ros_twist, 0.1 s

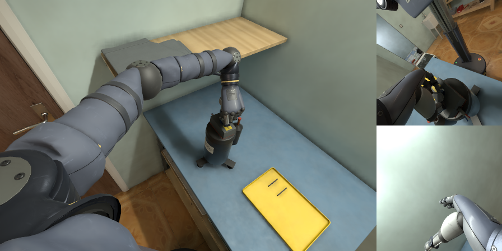R 427 -342 1634, 94 33 -6, 31 -93 -20, 96, tips 15 -12 123, 21 106 124, 4 106 125, -13 107 122, -28 104 102. L 572 156 1087, 2 -2 -100, 81 59 1, 2, tips 19 -34 106, 19 -57 107, 7 -45 63, -10 -43 56, -22 -42 51. Base. Head 31 50. Camera 115 40 1598, 55 33 -76, 51 -86 0

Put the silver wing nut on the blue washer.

right_twist: {linear: {x: 0.000, y: 0.000, z: 0.000}, angular: {x: 0.00, y: 0.00, z: 0.00}}
right_gripper: {position: 0.096}
right_thumb: {thumb_x: 0.000, thumb_y: 0.000, thumb_z: 0.000}
right_index: {index_x: 0.000, index_y: 0.000, index_z: 0.000}
right_middle: {middle_x: 0.000, middle_y: 0.000, middle_z: 0.000}
right_ring: {ring_x: 0.000, ring_y: 0.000, ring_z: 0.000}
right_little: {little_x: 0.000, little_y: 0.000, little_z: 0.000}
left_twist: {linear: {x: -0.004, y: -0.002, z: -0.001}, angular: {x: 0.02, y: 0.03, z: -1.10}}
left_gripper: {position: 0.000}
left_thumb: {thumb_x: 0.000, thumb_y: 0.000, thumb_z: 0.000}
left_index: {index_x: 0.000, index_y: 0.000, index_z: 0.000}
left_middle: {middle_x: 0.000, middle_y: 0.000, middle_z: 0.000}
left_ring: {ring_x: 0.000, ring_y: 0.000, ring_z: 0.000}
left_little: {little_x: 0.000, little_y: 0.000, little_z: 0.000}
cmd_vel: {linear: {x: 0.000, y: 0.000}, angular: {z: 0.00}}
head: {pan: 0.00, tilt: 0.00}
